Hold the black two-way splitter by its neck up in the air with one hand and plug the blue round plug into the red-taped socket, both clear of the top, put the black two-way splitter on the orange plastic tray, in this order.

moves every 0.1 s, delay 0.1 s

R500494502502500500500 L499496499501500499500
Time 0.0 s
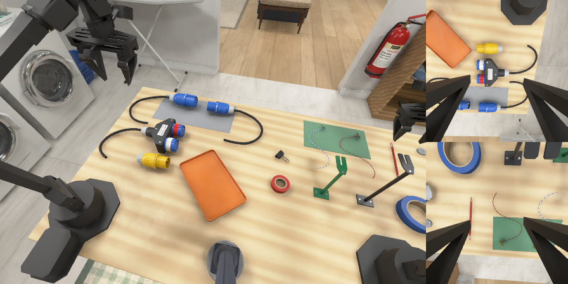C552 R641619346500600498402500519066 L437580362499600499402499520066

R495493502503497499500 L504501504501503499500
R487491502504492499500 L512509511502508498500
R477490504505486498500 L522518520503514497500
R466488506506480497500 L529526526504519496500
R461486509508477497500 L533530529504522495500
R459484511509476497500 L535532531505523495500
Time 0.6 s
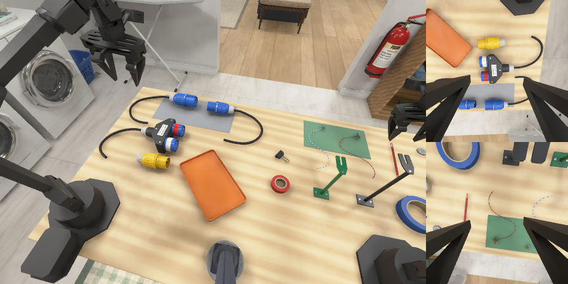C552 R636618347501600500400501508066 L442584368501600501405501531066

R460484512509476497500 L536531533505523494500
R460485512509476498500 L537529534506523494500
R459487512509476498500 L538526535506523493500
R459490513508476498500 L538525536507522493500
R459493513507476497500 L539523537507522493500
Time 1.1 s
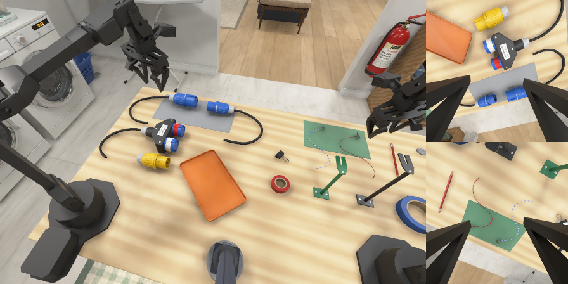C552 R620617350502600507403504475066 L456598381508600505420504560066

R458494513507476497500 L539523538508522492500
R458496513507476498500 L538523537507523492500
R458497512508476498500 L537522536507522492500
R458499512508476498500 L536522536507522493500
R458500511508476498500 L537522536507522493500
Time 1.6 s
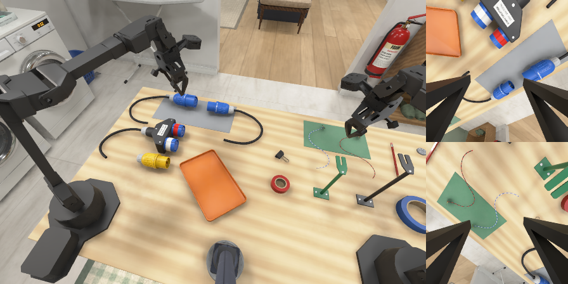C552 R604617354502599514417510446066 L470611394518598507444504583066

R458501510507475499500 L537523536507522493500
R458501510507476499500 L537523537507522492500
R458500510507476499500 L536522538507522492500
R456500510508476499500 L535521539507522492500
R455500510508476499500 L535522539507521492500
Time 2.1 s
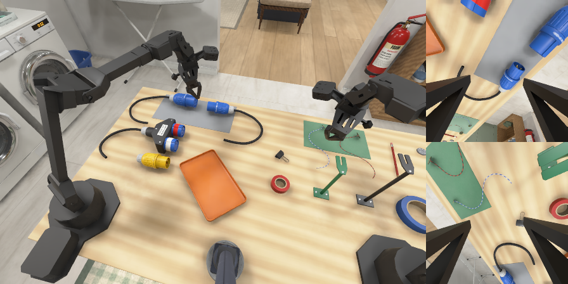C552 R589621356499598521439516422066 L485624407527596506474501597066

R455500510508476499500 L536524539507521493500
R457500510507477499500 L537528534507520493500
R459499509507478499500 L537532526506518494500
R463498508507481500500 L533531517505513495500
R468496507506484500500 L528525510504508496500
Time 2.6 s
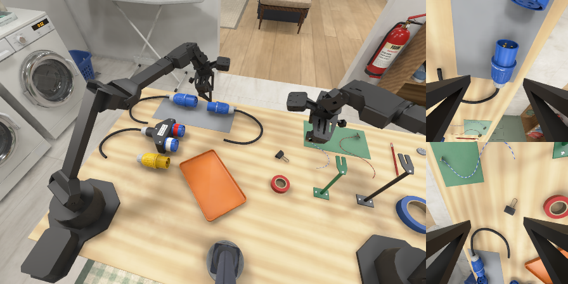C552 R573625358494597526467522408066 L498640420535594503504495600066

R476494506505488501500 L522514504
R484492505504493501500
hold
hold
L506487502
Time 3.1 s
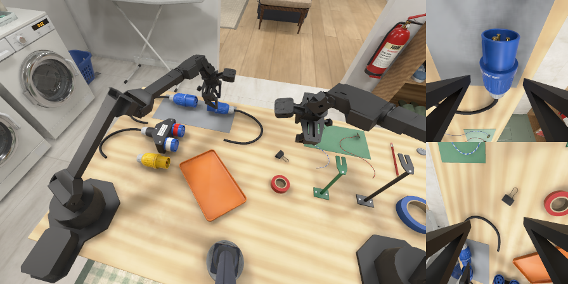C552 R565626359492596528481526405066 L504650422536593501510495599066

R495490503 L506492499504499499500
L507499497504498501500
L511505495505497502500
L516504495507498502500
L519505498507499500500
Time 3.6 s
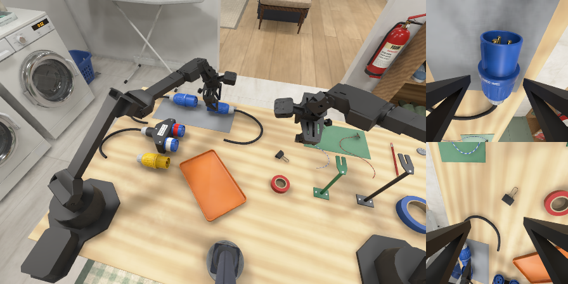C552 R565626359492596528482526405066 L505654422534594504508493599066

L519507501
L515508503503500498500
L511502506
L508495506503499497460
L507490504503499497460
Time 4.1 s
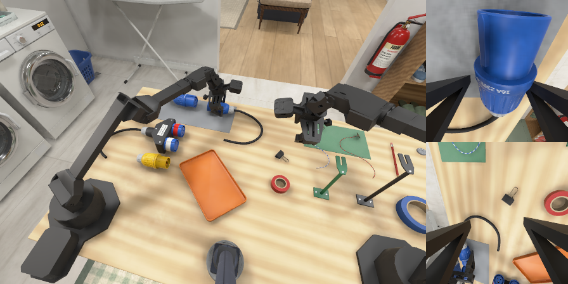C552 R565626359491596528482526405066 L510661422532595508508489599066

L506487503503500497460
L506487502503500497460
L505487502502500498490
L505487502502500498490
L505487501502500498490
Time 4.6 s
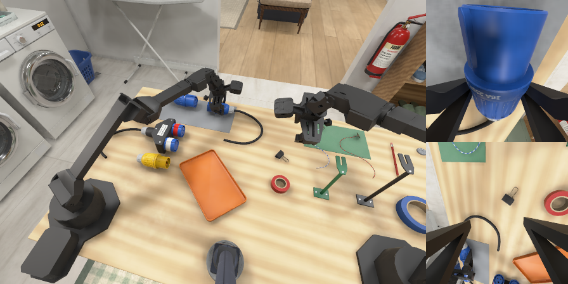C552 R565626359491596528482526405066 L510662422532594509507488599049

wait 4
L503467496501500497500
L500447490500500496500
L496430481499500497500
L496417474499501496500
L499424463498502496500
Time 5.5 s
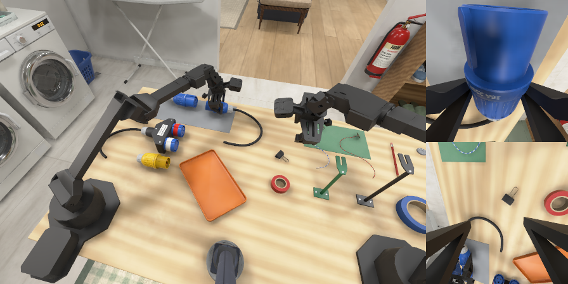C552 R565626359491596528482526405066 L508655419531595505507492599049

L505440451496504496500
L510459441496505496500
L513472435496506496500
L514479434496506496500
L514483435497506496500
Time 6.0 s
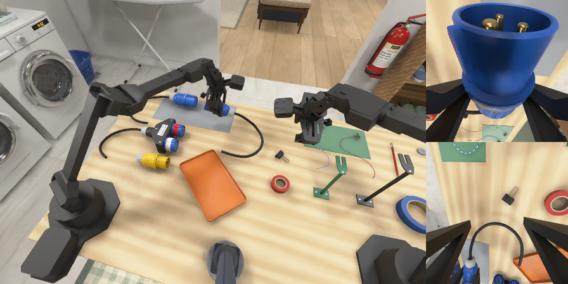C552 R565626359491596528482526405066 L509645400530595495512501599049

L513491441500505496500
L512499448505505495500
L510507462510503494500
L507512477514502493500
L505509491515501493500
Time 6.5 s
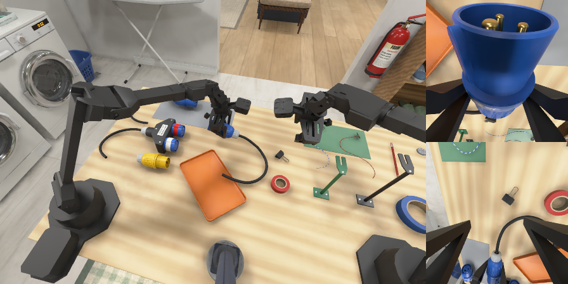C552 R565626359491596528482526405066 L512653378530595494519500598049

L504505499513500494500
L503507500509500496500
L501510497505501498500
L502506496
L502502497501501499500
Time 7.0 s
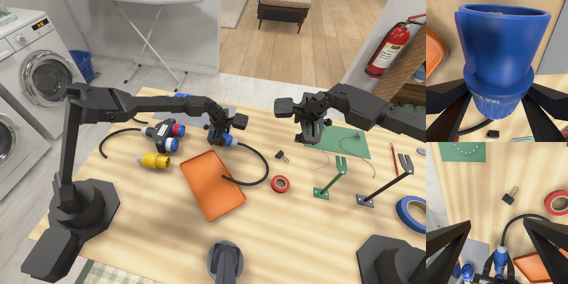C552 R565626359491596528482526405066 L511662377532594505520488597049

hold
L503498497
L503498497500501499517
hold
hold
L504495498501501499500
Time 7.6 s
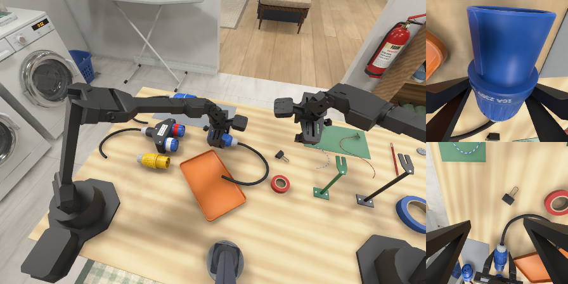C552 R565626359491596528482526405066 L511663377532594505519488597060

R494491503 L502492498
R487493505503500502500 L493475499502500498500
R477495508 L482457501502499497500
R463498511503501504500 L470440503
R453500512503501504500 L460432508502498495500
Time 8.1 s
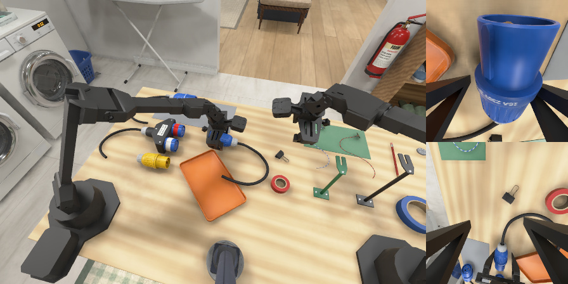C552 R563626360491596528481526405066 L509662376531595504520489597066

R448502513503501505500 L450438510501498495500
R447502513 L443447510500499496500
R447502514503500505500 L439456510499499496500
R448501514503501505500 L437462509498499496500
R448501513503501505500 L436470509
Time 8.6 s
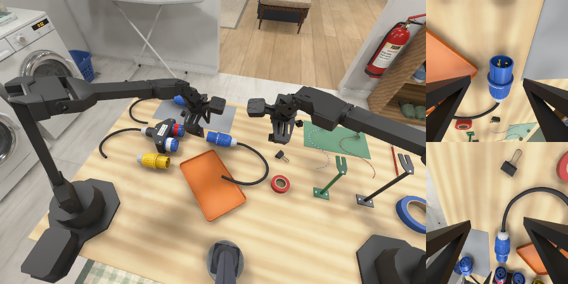C552 R546631364489595529478526406066 L490643378534594504519489598066

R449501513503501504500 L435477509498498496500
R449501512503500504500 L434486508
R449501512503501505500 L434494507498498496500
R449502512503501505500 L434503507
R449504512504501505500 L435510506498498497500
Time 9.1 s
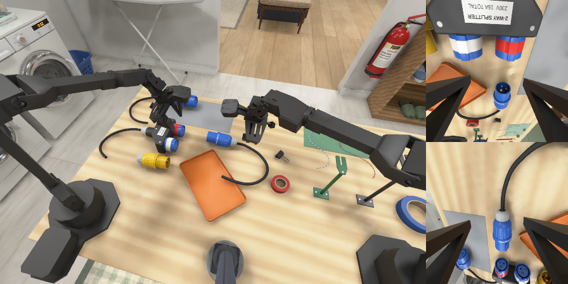C552 R527636369486594530475526406066 L463639381536593500518493598066

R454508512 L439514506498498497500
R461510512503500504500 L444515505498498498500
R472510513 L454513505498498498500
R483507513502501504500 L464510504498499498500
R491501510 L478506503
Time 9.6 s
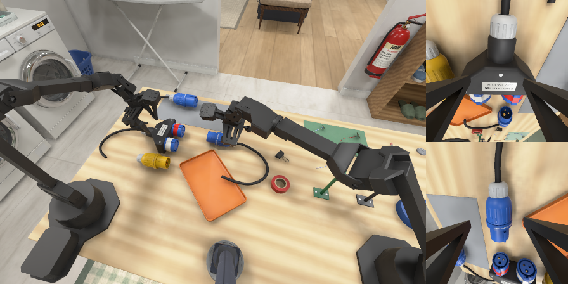C552 R511644373483594531474526407066 L439646383537593496517497599066

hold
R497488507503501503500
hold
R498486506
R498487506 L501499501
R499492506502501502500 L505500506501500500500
